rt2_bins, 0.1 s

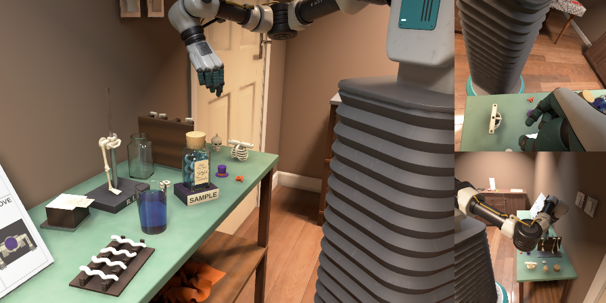R 312 -440 211, -20 -17 -96, -9 98 -16, 6, tips 15 32 125, 15 63 126, 6 43 74, -10 41 66, -22 39 59. Base. Camera 767 552 427, -42 -84 -34, -90 44 2

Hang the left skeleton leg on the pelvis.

0 130 127 128 128 126 114 237 128 128 128 128 128 128 128 128 128 128 128 128 128 128 128 128 128 128
